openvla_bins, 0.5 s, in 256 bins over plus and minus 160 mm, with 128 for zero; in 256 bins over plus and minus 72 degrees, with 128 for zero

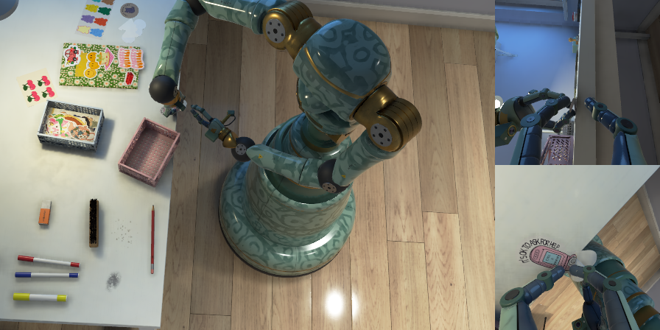R -182 -157 1861, 13 14 98, 66 -75 3, 4, tips 0 -17 91, 0 -3 92. L -143 -147 1873, -77 -61 17, -11 39 91, 14, tips 0 12 97, 0 -12 97. Camera 1669, 11 -39 -91

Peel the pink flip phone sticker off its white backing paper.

128 128 128 128 128 128 0 128 128 128 128 128 128 114 118 131 128 129 130 41 128 128 128 128 128 128
